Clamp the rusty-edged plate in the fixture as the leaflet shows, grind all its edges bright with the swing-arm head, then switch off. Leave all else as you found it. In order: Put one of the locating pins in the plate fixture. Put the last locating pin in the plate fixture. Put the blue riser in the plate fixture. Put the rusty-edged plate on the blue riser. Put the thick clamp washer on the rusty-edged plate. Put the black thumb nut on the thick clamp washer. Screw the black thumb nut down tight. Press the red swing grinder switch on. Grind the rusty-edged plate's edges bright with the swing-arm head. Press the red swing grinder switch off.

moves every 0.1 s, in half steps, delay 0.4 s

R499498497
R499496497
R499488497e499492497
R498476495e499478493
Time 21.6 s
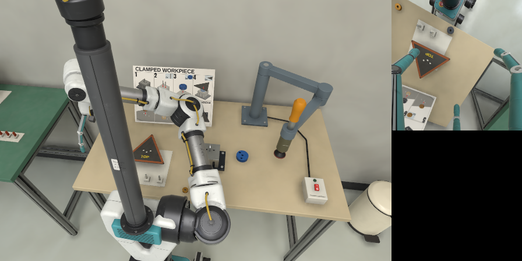C548 R406688411500600500402500518175t500404700i583548700m417548700e489655409

R498462495e499466488
R498450495503500499500e501454485
R499440497e500444482
R499432497e498438481
R499432497500500500500e499440484
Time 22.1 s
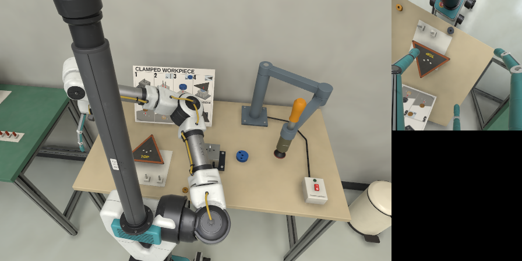C548 R406686411500600500402500518175t500404700i583548700m417548700e489654409

R498434499e499440484
R499440497e500442487
R498438499e500442487
R500440500e501442489
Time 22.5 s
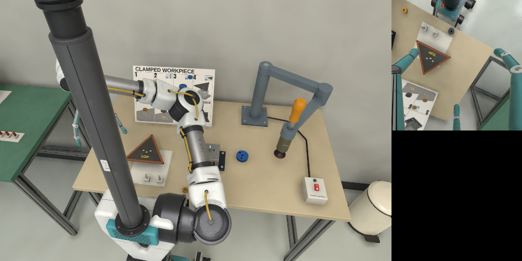C548 R406676411500600501402500518175t500404700i583548700m417548700e489645406

R500438500e501442489
R499440497e501442489
R499446497e502448492
R498448499e501448494
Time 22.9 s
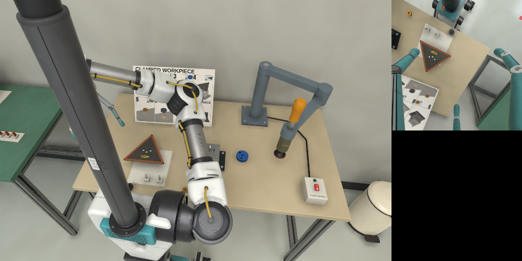C548 R406666411500600500402500518175t500404700i583548700m417548700e489635403

R500442500e501446494
R498440499e501442494
R499440497e501442494
R499444497e500446496
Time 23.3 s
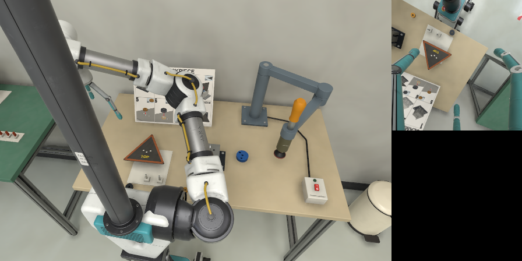C548 R406657411500600501402500518175t500404700i583548700m417548700e488625402

R498444499e502448496
R498442499e500444496
R498444499e499446497
R499444497500500500500e501446498
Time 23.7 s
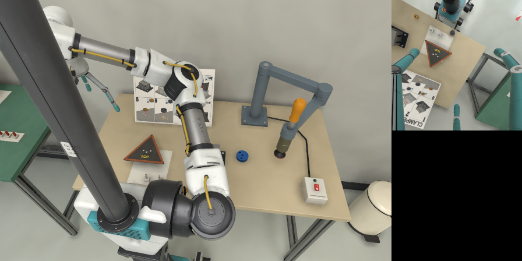C548 R406648411500600501402500518175t500404700i583548700m417548700e488616400

R499444497e501446498
R499446497e501448498
R499452497e502454501
R499460497e504458502
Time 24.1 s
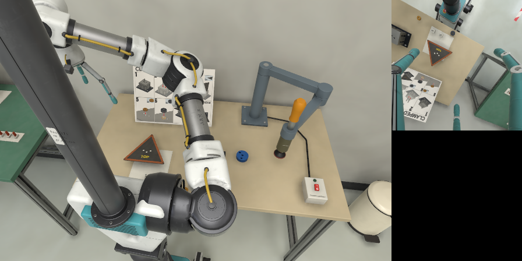C548 R406640411500600500402500518175t500404700i583548700m417548700e488607400

R498472499e504470502
hold
hold
R499496497
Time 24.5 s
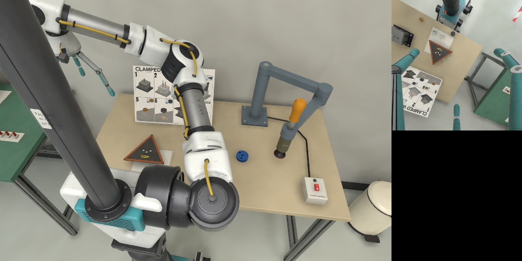C548 R406630411500600500402500518175t500404700i583548700m417548700e488598399

hold
hold
hold
B499501501
B490504505
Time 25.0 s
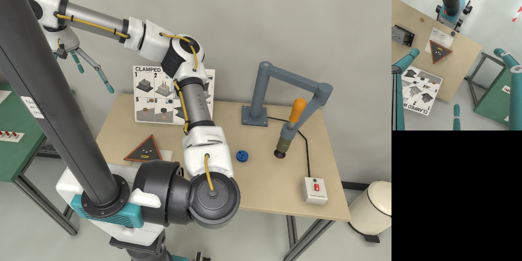C548 R406628411500600500402500518175t500404700i583548700m417548700e489595400

B476510511
B465515517
B464516518
B472513514
B486506506
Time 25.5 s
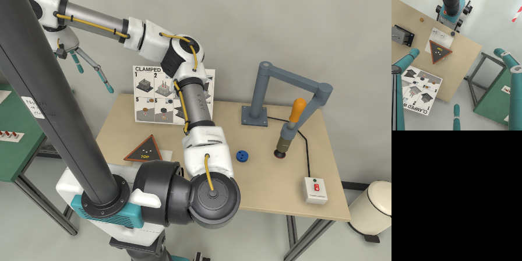C548 R406628411500600500401500517175t500404700i583548700m417548700e488594399

hold
hold
R518494496499500502500
R505494489
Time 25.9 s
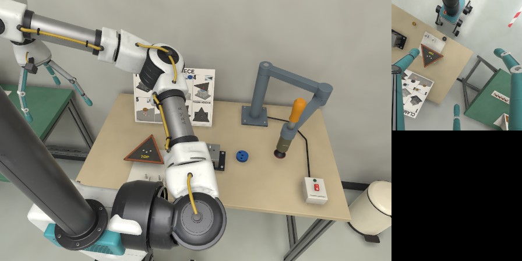C548 R391628394500600501401500512175t500404700i583548700m417548700e474594387

hold
hold
hold
hold
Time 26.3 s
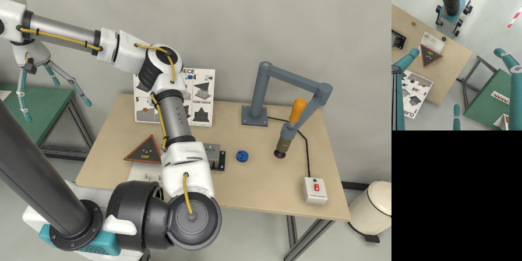C548 R393628395500600500401500513175t500404700i583548700m417548700e476595387

hold
hold
R501502498
R508518497t500506500i495497500m505497500e521498504
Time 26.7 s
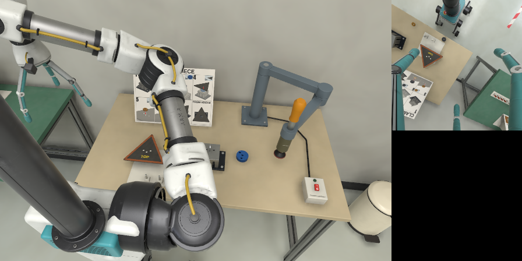C548 R392628394500600500401500512175t500404700i583548700m417548700e475594387

R519538498t500512500i490494500m510494500e541494508
R536568500t500512500i490494500m510494500e571486510
R549592501500504500500t500511500i491495500m509495500e588476507
R560610502500520500500t500511500i490495500m510495500e600468502
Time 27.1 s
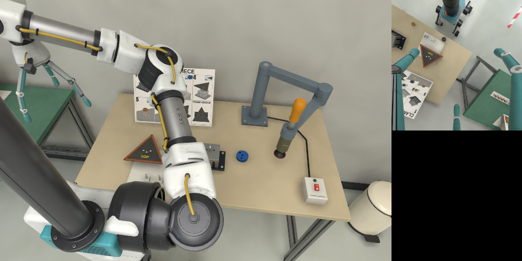C548 R392628394500600500401500512175t500404700i583548700m417548700e475595387

R563616501500538500500t500511500i490495500m510495500e593484503
R564618502499552502500t500511500i491495500m509495500e584508507
R563620501499558502500t500511500i491494500m509494500
R562620502499562502500t500511500i491494500m509494500
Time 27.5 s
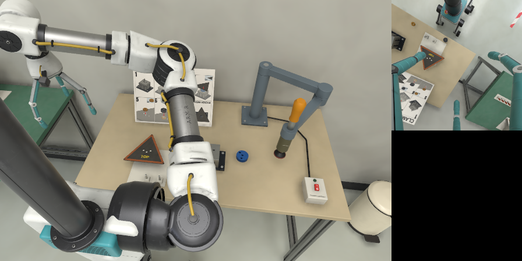C548 R398640395500600501401500513149t500419700i570541700m430541700e484593388

R561620500500562500500t500511500i490494500m510494500e567564514
R561618500500562500500t500511500i490494500m510494500
R559620499500562500500t500511500i490494500m510494500
R560620502500562500500t500512500i490494500m510494500
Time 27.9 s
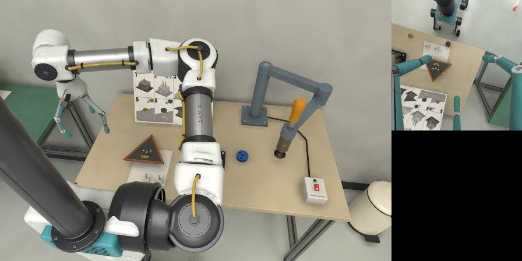C548 R408659396500600501409500540120t500434700i558534700m442534700e498592389

R558620501500562500500t500512500i490494500m510494500
R558618501500560500500t500512500i490494500m510494500
R560618502500560500500t500512500i489494500m511494500
R560620502500560500500t500512500i489494500m511494500
